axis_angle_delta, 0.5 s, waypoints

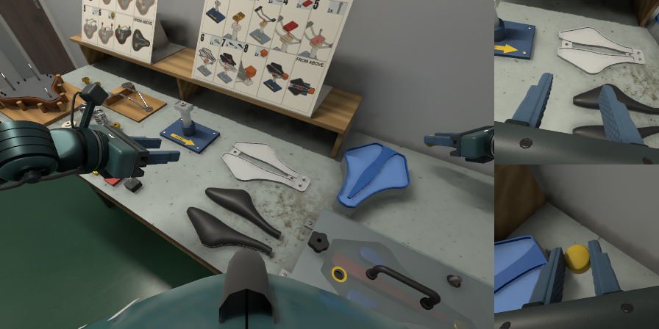R 573 -486 933, 78 27 -57, 33 -95 0, 26. L 452 165 1008, 62 -54 -57, -64 -77 3, 50. Base. Head 0 47. Camera 109 0 1332, 68 0 -73, 0 -100 0

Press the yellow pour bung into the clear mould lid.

right position: -8.3 8.8 6.0; rotation: 0.08 0.11 0.99 5.3; gripper: 0.0
left position: 0.0 0.0 0.0
base: 0.0 0.0 0.0
